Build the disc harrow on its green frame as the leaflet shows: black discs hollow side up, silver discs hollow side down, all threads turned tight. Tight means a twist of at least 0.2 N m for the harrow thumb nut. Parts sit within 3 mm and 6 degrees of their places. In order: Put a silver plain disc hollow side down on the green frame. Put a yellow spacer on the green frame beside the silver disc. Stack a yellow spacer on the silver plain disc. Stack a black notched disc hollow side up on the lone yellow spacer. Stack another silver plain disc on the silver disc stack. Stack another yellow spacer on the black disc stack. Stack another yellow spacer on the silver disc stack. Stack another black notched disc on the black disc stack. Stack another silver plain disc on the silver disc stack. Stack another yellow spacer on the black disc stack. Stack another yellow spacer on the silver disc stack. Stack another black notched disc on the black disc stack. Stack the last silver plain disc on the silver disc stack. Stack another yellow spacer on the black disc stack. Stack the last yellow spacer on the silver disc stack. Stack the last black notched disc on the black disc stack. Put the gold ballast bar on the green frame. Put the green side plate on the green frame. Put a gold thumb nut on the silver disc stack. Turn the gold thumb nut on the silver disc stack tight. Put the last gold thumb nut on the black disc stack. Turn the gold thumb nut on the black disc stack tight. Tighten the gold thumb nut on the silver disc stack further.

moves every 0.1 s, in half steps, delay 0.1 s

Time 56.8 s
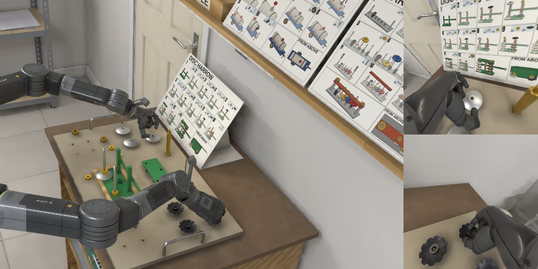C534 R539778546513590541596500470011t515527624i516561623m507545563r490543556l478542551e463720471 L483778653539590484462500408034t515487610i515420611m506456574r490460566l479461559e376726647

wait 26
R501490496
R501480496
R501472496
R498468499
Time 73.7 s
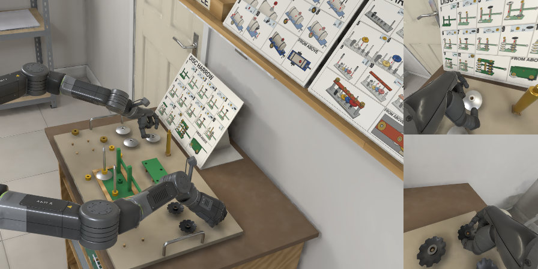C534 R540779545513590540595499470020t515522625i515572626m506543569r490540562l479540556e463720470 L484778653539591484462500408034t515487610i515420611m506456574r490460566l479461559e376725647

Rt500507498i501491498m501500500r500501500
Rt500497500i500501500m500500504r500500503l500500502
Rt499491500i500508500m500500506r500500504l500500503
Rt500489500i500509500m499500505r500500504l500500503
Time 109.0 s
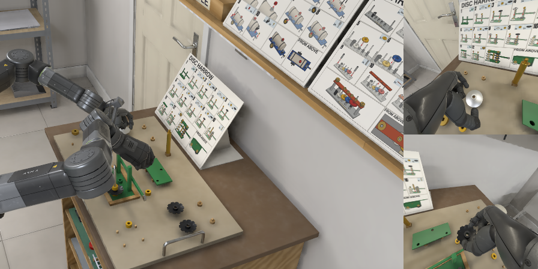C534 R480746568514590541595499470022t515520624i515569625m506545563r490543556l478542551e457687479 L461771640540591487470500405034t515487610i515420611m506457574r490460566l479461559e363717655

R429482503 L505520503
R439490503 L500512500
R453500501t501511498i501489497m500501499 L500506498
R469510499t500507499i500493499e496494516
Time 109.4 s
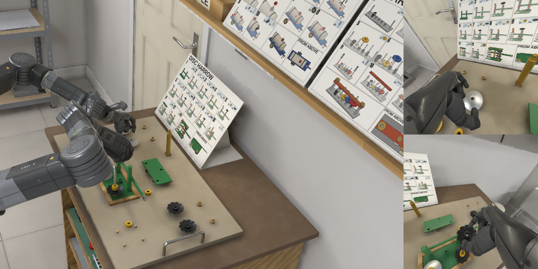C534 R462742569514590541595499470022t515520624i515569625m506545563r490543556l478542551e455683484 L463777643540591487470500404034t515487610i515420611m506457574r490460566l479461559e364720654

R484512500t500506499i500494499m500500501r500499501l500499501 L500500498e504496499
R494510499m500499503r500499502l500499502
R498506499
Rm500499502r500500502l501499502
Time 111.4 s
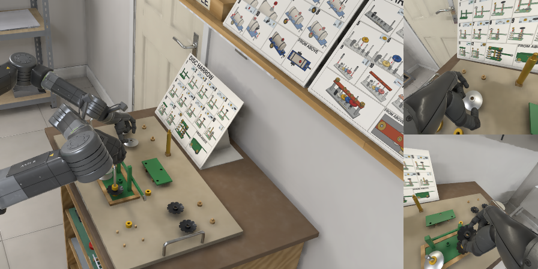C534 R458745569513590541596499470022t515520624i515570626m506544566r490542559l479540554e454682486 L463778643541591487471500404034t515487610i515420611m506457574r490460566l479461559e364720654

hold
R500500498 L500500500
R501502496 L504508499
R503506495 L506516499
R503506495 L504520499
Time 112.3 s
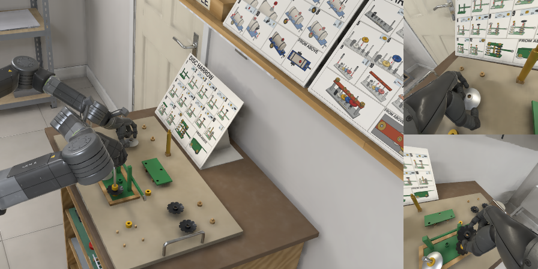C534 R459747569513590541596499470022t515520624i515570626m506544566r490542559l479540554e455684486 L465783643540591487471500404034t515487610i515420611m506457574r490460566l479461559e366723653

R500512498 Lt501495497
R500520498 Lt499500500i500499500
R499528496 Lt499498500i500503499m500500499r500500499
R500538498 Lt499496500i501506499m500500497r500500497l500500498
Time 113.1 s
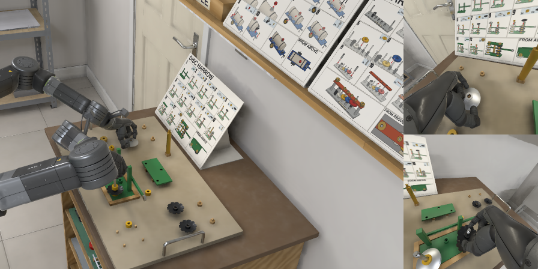C534 R459759569513590541596499470022t515520624i515569626m506544566r490542559l479540554e458691489 L465784643540591487471500404029t516484608i516422608m506457571r490460563l479461557e366723653

R500536498 Li501508498m500500497r500500497l500500498
R500524498
R500512498i501496499m500500502r500499501l500500501 Lm500500497r500499497l500499498
Rt500501500i500501500m500501503r500500502l500500502
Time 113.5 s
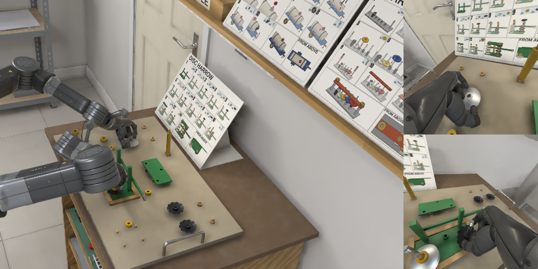C534 R459768569513590541596499471022t515520624i515569626m506544566r490542559l479540554e459696492 L465784643540591487471500404029t516483607i516422608m506456567r490460560l479460554e366723653

Rt500496500i500508500m500500504r500500502 Lm500500497l500499498
Rt500494500i500511500r500500502l500500502 Lm500499498r499499498
Rt500494500m500500502r499500502
Rm500500505l500500502 Lm500499499l500499499
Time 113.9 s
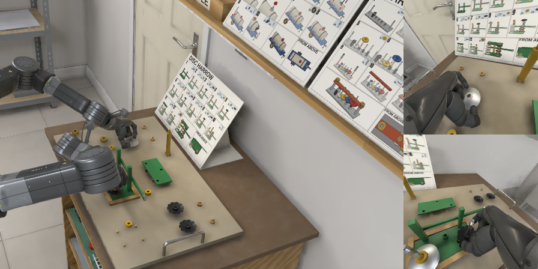C534 R459769569513590541596499470028t515517624i515576626m506544570r490542561l478540556e459696492 L465784643540591487471500404029t516483607i516422608m506456564r490459557l479459552e366723653

Rm500500504r500500502
Rr500500502l500500502 Lr500498499
hold
Rr500499501
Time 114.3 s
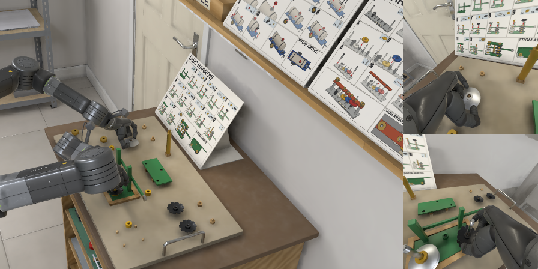C534 R459769569513590541596499470034t515513624i515580625m506544574r490542564l478540559e459696492 L465784643540591487471500404030t516483607i516422608m506455563r490457556l478458551e366723653

R500496498r500499501l501499501
hold
Rr500499501
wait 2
R500490498 L498490499
R499482496 L498482499
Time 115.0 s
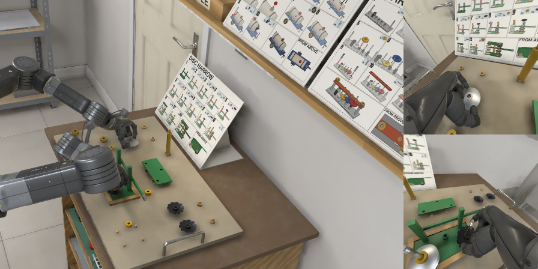C534 R459769569513590541596499470034t515513624i515580625m506544574r490540566l479539560e459696492 L465784643540591487471500404030t516483607i516422608m506455563r490457556l478458551e366723653

R499474488500506500500e494480493 L500472498
R501472477500512500500 L499466496
R507478463500520500500 L497456488
R513488452500528500500t501503500i500497500 L490448478
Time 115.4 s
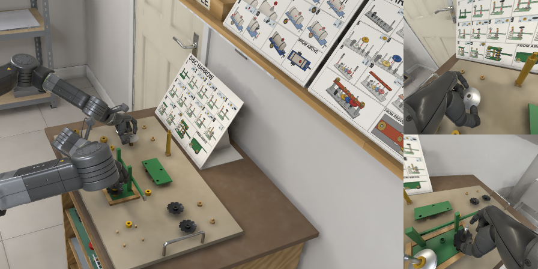C534 R460764565516590540593499464034t515513624i515580625m506544574r490540566l479539560e458693490 L464778643541591487471500404030t516483607i516422608m506455563r490457556l478458551e365721654

R518494448500532500500t501509500i500492500 L486436458502502500500e500468502
R520498448500534500500t500502500i500498500 L481432441500504500500e504464499
R519502450500534500500t500506499i500494499m500500499r500500499l500500499 L476436430500504500500e509468494
R517504453500536500500t500502500i500496500m499500500r500500501l501500500 L473438424500504500500e510468491
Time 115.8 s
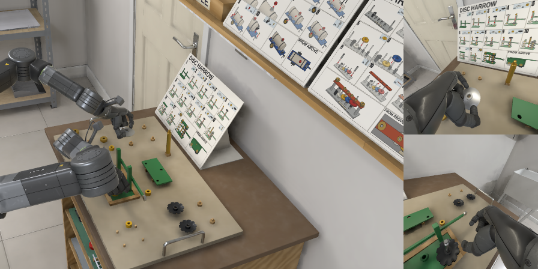C534 R464763554525590535582500443027t515518624i515576625m506544574r490540566l479539560e459693486 L461765633541590487469500405030t516483607i516422608m506455563r490457556l478458551e365715654

R518512454500536500500t500504500i500495500r500500501l500500501 L472448420500504502500
R520514456500536500500t500503500i500497500m500500501l500500501 L472450420500506500500
R519514458500532500500t499500500i500499500 L472454418500506500500
R517518461500530500500t500504499i500495499m500500499r500500499l500500499e503508495 L472458418
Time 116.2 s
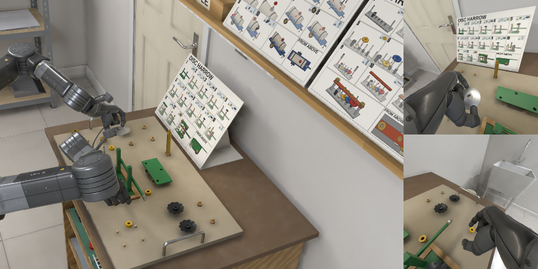C534 R469766544533590528564500423020t515522624i515571625m506543574r490540567l479539560e460695484 L455754616541590486466501406030t516483607i516422608m506455563r490457556l478458551e368708652

R516522465500526500500t500501500i500499500m500500501e504512493 L473466422500504502500
R513524470500522500500t500502500i500498500m500500501e505518497 L476474428e531476476
R509526479500516500500t500505499i500495499m500500499r500500498l501500499 L478484437498504500500e529480474
R505526488500510498500t500499500i499500500m500501500r500500501l501500500 L481490447
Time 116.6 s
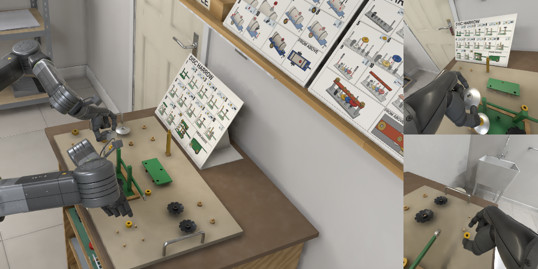C534 R473771537537590521549500413017t515524624i515569625m506543575r490540566l478539559e460698482 L450748600540591485463501407030t516483607i516422608m506455563r490457556l478458551e374703647

R501522494t500503500i500496500m500500499r500501500 L484502461
R498514499t500498501i500503501m500500501r500500501l500500501 L489512474
R498506500 L494514485
R498502500 L497512495
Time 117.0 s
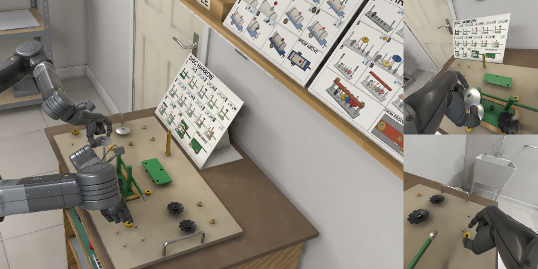C534 R473776536538590520546500411015t515526624i515567625m506543574r490540566l479539559e461701483 L447749592539591484463500407030t516483607i516422608m506455563r490457556l478458551e378702644

L498506499
L498502500
hold
hold
hold
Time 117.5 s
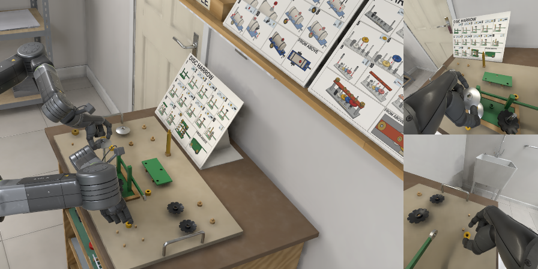C534 R473776536538590520546500411017t515525624i515569626m506543574r490540566l479539560e461701483 L447751592539591484463500407030t516483607i516422608m506455563r490457556l478458551e379704644

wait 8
R500506498 L500504498
R500514498 L501510498
R500520498 L501512498
R498522499 L500510498
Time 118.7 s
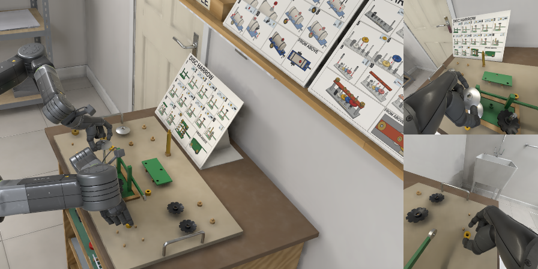C534 R473778536538590520546500411017t515525624i515569626m506543574r490540566l479539560e461702483 L447752592539591484463500407030t516483607i516422608m506455563r490457556l478458551e379704643

R498518499 L498508499
R498512500t500503500i500497500 L498510499
Rt500505500i500495500 L498520500
Rt500505500i500495500 L498530500e504512499
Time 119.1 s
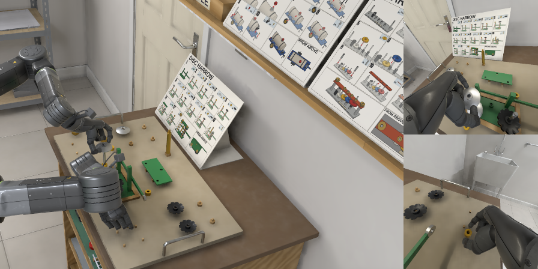C534 R473782536538590520547500411015t515526624i516568626m506543574r490540566l479539560e462705484 L447755592539591484463500407030t516483607i516421608m506455563r490457556l478458551e380706643

R500498498t500504500i500494500 L498540500
Rt500504500i500494500 L498544499
Ri500494500 L498548499
Rt500501500i500497499 L498544499
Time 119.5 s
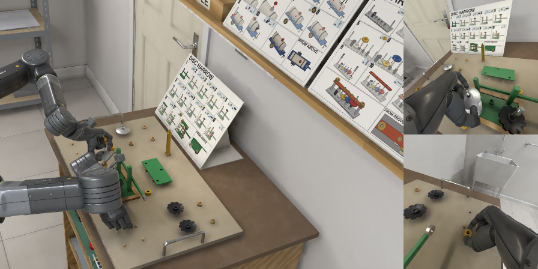C534 R473782536538590520546500411007t515530624i515562626m506543574r490540566l479539560e462705484 L447764592539591484462500407030t516483607i516421608m506455563r490457556l478458551e381710643

Rt500505499i501494498m500500499r500500499l500500499 L498534500
Rt501510497i502490496m500500497r500500497l500500497 L498522500t499495498i501506499
Rt501512496i502489496l501500497 Lt499498500i500502500
Rm500500497r500500497 Lt500501500i500500501
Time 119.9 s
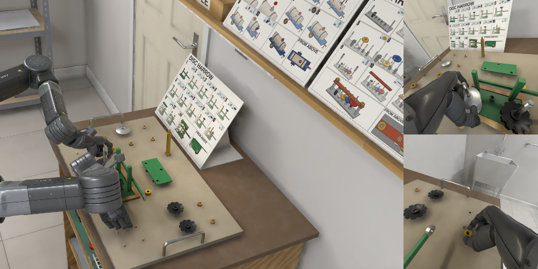C534 R473782536538590520547500411006t515531624i516560625m506544572r490540564l479539558e462705484 L447771592539591484463500407030t516483607i516421608m506455563r490457556l478458551e382715643

Rt501512497m500500497r500500497l501501497 L500498498t500502500i499499502
Rt501512497i501489497m500500497 Lt500503501i499497504e501492498
Rm500500497r500500497l500500498 L498498500t499504504m500501504r500501502l500501501
Rm500500497r500501497l500500498 L498496500t499503503i500500501m500501506r500502506l500501503
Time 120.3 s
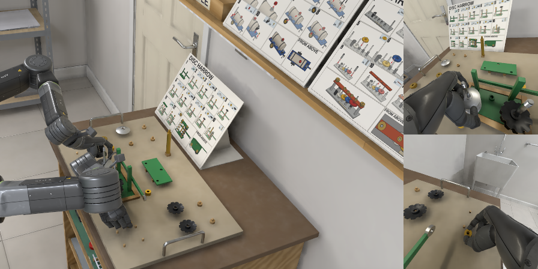C534 R473782536538590520546500411006t515531624i516560625m506544569r490540561l479540555e462705484 L448771592539591484462500407033t516485608i515419612m506455563r490457556l478458551e382715643

L498496500i500501499m500500506r500501504l500501503
R498498500m500500497r500501498l500501498 L498492500m500500506r500503504l501502506
L498492500m500500505r500502504l501501503
Rm500500497r500501498 Lm500500504l500500503
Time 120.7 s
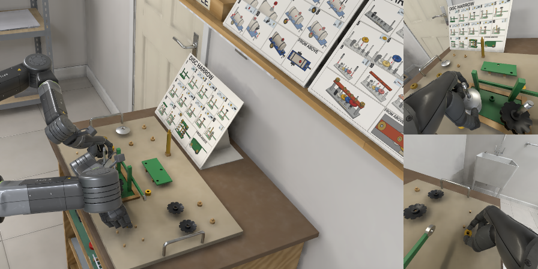C534 R473782536538590520547500411006t515531624i516560626m506544566r490541558l479540553e462705484 L448771592539591484463500407035t515487611i515420611m506456570r490459561l478460555e382714643

Ll500500502
Rm500501498r499501499l500501499 Lr500500502
hold
Lr500499501l501500501
Lr500499501
R498498500
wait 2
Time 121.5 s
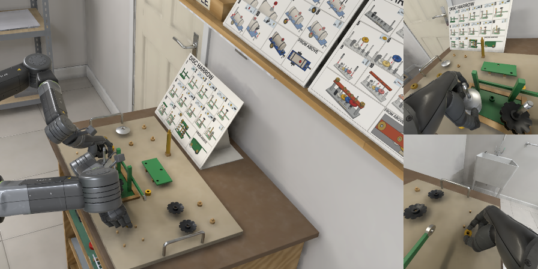C534 R473782536538590520547500411006t515531624i516560626m507545563r490542556l478542551e462705484 L447771592539591484463500407035t515487611i515419611m506456574r490460566l479461559e382714643

hold
R498490500 L498490499
R498480500 L498480499
R497468503500496500500 L493468506
R492460510500490500500 L487462515500504500500
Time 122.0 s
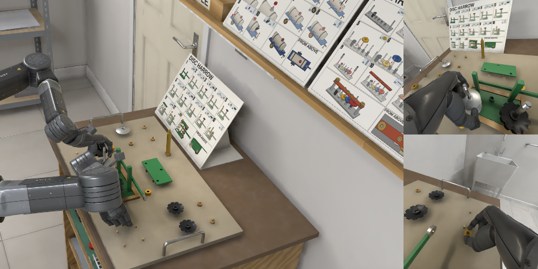C534 R473780536538590520546500411006t515531624i516560626m507545563r490542556l478542551e462704484 L447769592539591484463500407035t515487611i515419611m506456574r490460566l479461559e381713643

R487446524500480500500 L483462533500516500500
R482436535500472500500 L483468549500528500500t501497496i501502496
R479436540500466500500 L490476558500532500500t501492496i501508496e411486549
R479440542500464500500 L494486559500536500500t501493499i500501500
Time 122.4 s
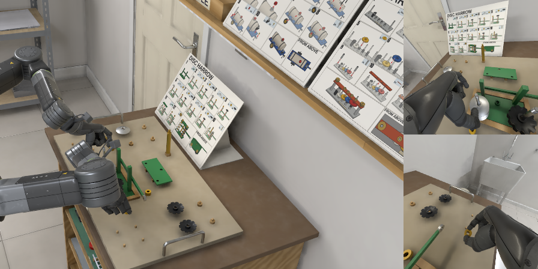C534 R472772540536590524556500417006t515531624i516560626m507545563r490542556l478542551e460697483 L445762597538591481455500411035t515487610i515420611m506456574r490460566l479461559e371710650

R481444542500464500500 L497494556500536500500t500497499i500503499m500500499r500500499l500500499
R479448540500464500500 L498500552500536500500t500500499i500503499m500500501r500501500l500501500
R479450540500464500500 L499504548500536500500t501497499i501502499r500500501
R479450542500466500500 L501508547500536500500i501505500r500500501l500500501
